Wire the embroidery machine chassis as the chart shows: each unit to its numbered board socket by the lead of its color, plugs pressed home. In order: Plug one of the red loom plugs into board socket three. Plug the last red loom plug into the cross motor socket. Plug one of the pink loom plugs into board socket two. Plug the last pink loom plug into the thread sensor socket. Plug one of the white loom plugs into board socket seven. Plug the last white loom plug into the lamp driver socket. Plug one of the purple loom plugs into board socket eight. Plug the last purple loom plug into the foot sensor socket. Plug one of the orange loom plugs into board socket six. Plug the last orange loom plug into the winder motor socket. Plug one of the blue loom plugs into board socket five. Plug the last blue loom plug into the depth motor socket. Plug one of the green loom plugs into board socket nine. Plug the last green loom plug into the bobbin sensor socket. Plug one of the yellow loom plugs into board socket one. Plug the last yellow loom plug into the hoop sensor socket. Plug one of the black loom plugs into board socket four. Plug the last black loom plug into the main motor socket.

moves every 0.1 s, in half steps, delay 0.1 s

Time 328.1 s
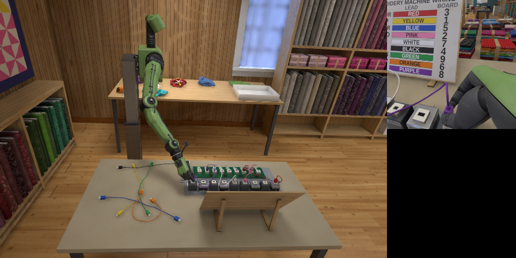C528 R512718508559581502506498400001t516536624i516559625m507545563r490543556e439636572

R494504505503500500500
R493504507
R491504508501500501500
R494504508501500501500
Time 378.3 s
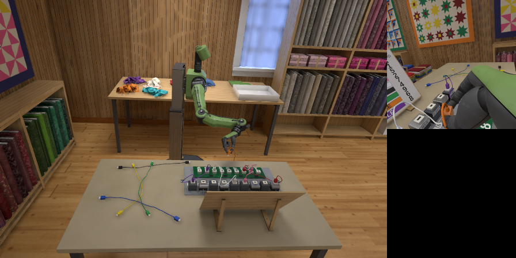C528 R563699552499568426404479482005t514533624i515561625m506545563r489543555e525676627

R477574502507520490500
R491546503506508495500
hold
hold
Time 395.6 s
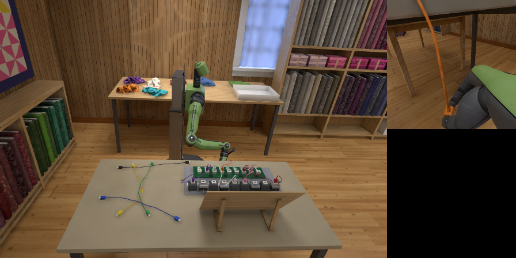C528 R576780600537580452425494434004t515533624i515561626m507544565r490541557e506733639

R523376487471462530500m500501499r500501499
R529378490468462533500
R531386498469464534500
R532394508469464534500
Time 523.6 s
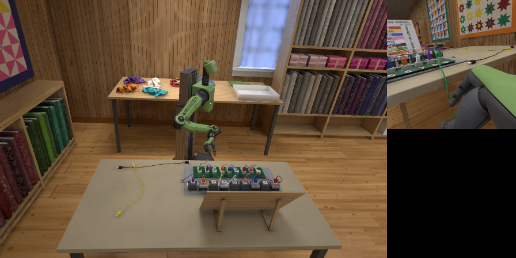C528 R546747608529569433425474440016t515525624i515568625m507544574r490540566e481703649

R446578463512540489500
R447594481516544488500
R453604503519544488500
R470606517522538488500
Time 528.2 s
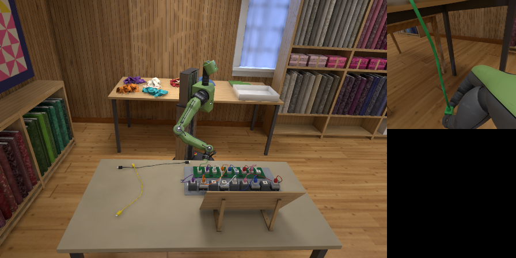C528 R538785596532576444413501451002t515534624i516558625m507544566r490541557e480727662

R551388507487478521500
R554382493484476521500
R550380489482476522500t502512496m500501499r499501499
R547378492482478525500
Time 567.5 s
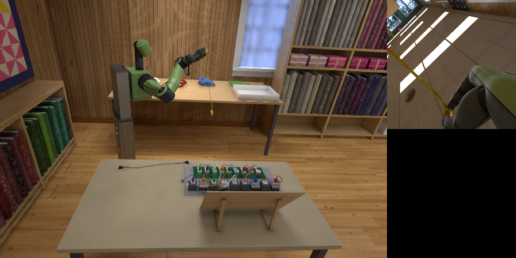C528 R525567634542458419573462557003t515533624i516557625m507545563r490542556e466629600

B570500503
B570500503
B569500503
B567501503
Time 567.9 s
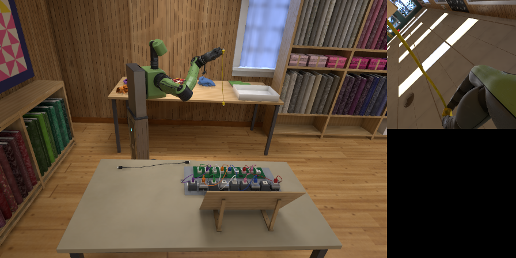C528 R553567650542458419573462558003t515533624i516557625m507545563r490542556e494629615

B565501503
B561500501
B557500500
B552500501
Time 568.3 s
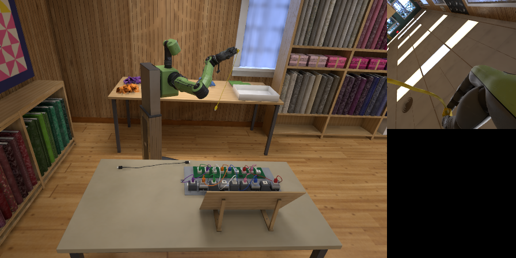C528 R579567666543458420572462558003t515533624i516557625m507545563r490542556e520629630

B546500502
B539500501
B532500501
B524500501
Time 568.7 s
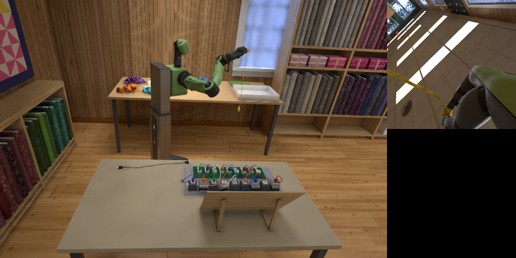C528 R598567677543458420572462558003t515533624i516557625m507545563r490542556e541628642

B516500501
B508500501
B505500498
B509500492
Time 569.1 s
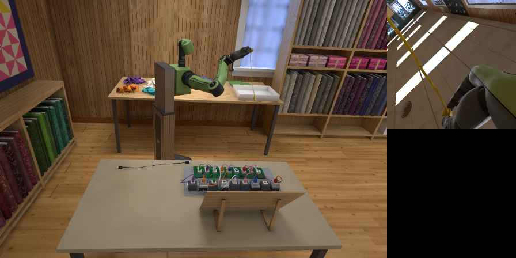C528 R603567680543458420572462559003t515533624i516557625m507545563r490542556e545628644

B518500484
B527500476
B536499468
R503500500 B544498459
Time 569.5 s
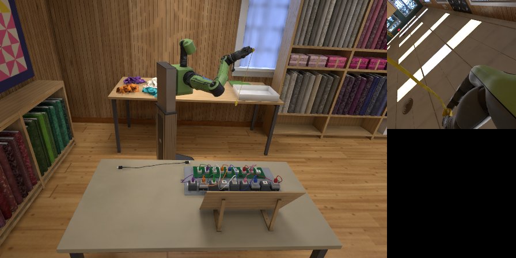C528 R606567678540458418574462556003t515533624i516557625m507545563r490542556e547629645

B551498454
B556498451
B561497446
B565496441
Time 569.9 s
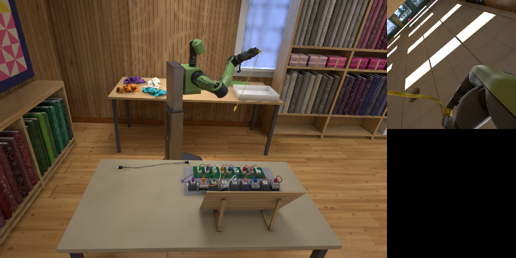C528 R615567669529458414581462545003t515533624i516557625m507545563r490542556e554630644

B568496441
B569496441
B569496440
B568496441
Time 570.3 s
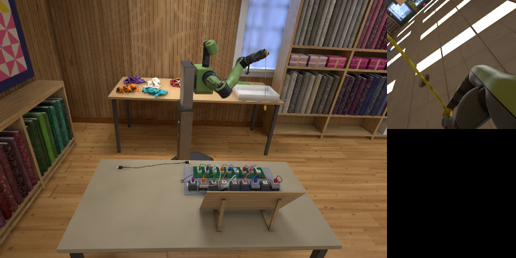C528 R625567656512458410588462530003t515533624i516557625m507545563r490542556e560630642

B565496444
Rt502512496i502489496r500501500 B561497447
B556497451
B551498456
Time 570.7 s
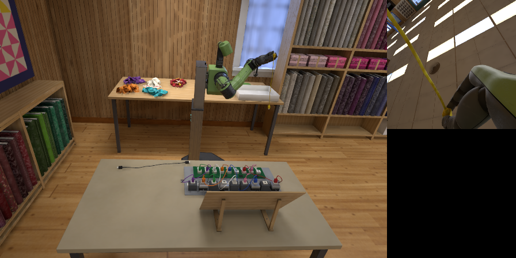C528 R634567641496458409592462514003t515533624i516557625m507545563r490543556e567630640

B544498463
B536498469
B527499476
B518499486
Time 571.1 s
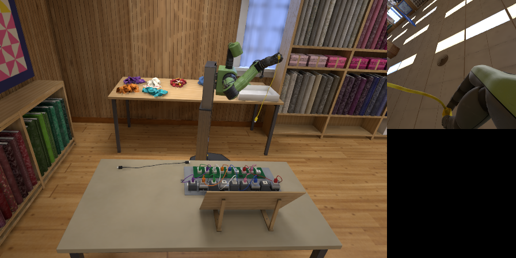C528 R637567630485458410593463502003t515533624i516557625m507545563r490543556e570630637

R497500503 B509499493
hold
hold
hold
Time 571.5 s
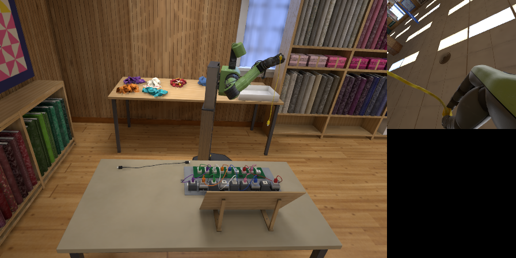C528 R639567627483458411593462500003t515533624i516557625m507545563r490543556e572629636

hold
R503500500
hold
hold
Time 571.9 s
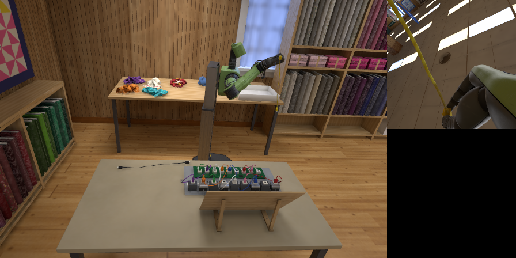C528 R638567627483458411593462500003t515533624i516557625m507545563r490543556e571629636

B500500500
hold
hold
hold
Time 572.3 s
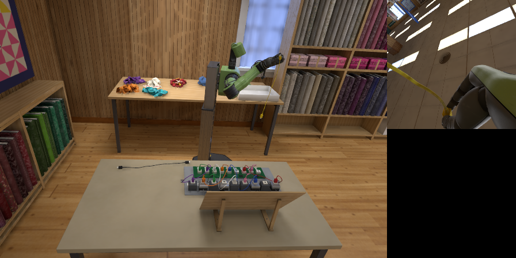C528 R638567627483458411593462500003t515533624i516557625m507545563r490543556e571629636

hold
hold
hold
hold
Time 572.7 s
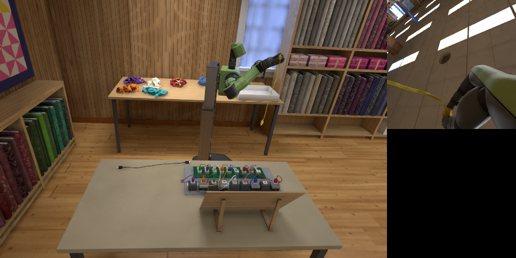C528 R638567627483458411593462500003t515533624i516557625m507545563r490543556e571629636

hold
R517526495511492495500
R534554487526486487500e506506500
R550580480536482480500e501498501
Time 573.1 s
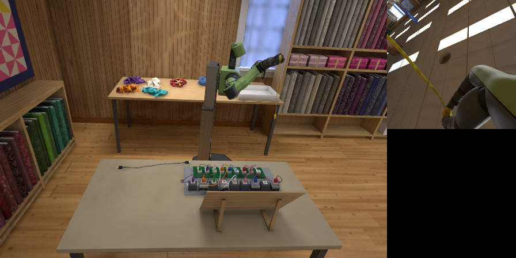C528 R639569627484462409592461501003t515533624i516557625m507545563r490543556e572631636

R553594480540480476500e511510498
R551608482546480473500e520526495
R550614480549482470500e523532495
R544618483551486466500
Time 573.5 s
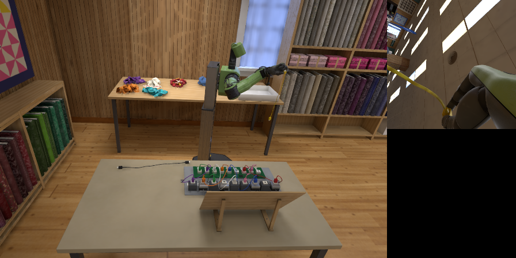C528 R651590622494492401584445499003t515533624i516557625m507545563r490543556e574631636

R536620488551490466500
R526620492549494465500
R521622494551498463500
R513618493548504463500
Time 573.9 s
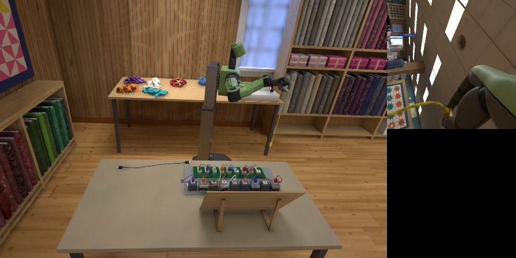C528 R659617620504529404568429482003t515533624i516557625m507545563r490543556e576635635

R506616492546508462500
R496614490542514460500
R490612487541518459500
R482606481538522459500
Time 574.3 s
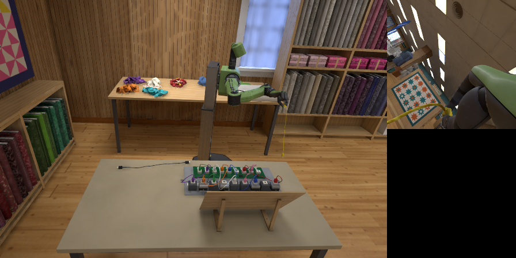C528 R661644618512557419544423453003t515533624i516557625m507545563r490543556e577642635

R477602475535528459500
R471598464530532458500
R466594455525536460500
R459588439521542464500
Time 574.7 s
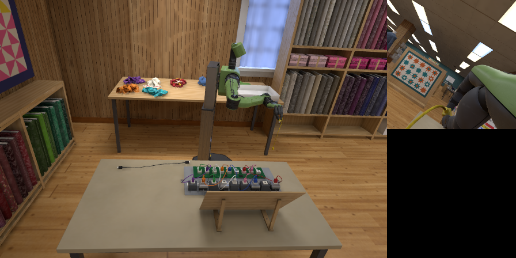C528 R656668613518571432508430429003t515533624i516557625m507545563r490543556e576649636

R456584424517546465500
R453576409512546472500
R451564398509546478500
R447550391508548476500
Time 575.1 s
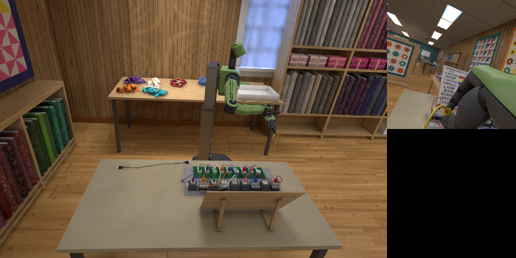C528 R647687597515575436467443425003t515533624i516557625m507545563r490543556e574660638

R442538392505550473500
R441524402502552470500
R442514412502550470500
R446504425501550469500
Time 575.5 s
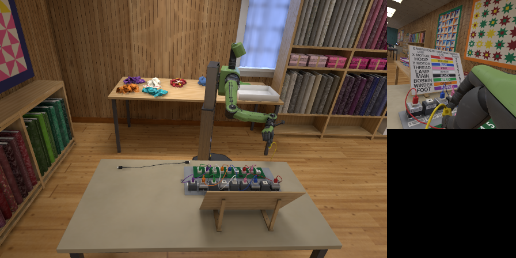C528 R634696574505577436431456442003t515533624i516557625m507545563r490543556e578669641

R448498436502550468500
R452498449504550466500
R455506460505548468500
R461522473508546468500
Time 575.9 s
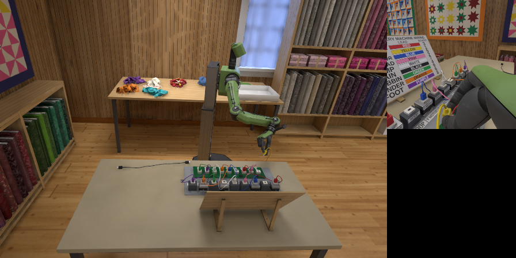C528 R623698559500578437406478473003t515533624i516557625m507545563r490543556e588671641

R467544485509542469500
R480562494508528479500t501512497i502487495
R492570500503512489500
R497544503
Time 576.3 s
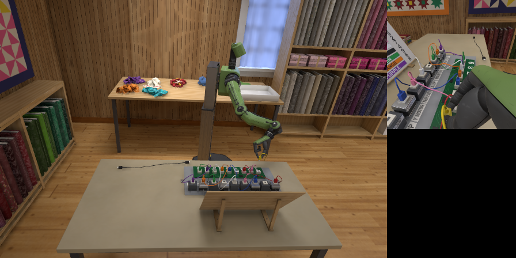C528 R616708555499582443400500501003t515533624i516557625m507545563r490543556e598670642

R499514501500500500500
hold
hold
hold
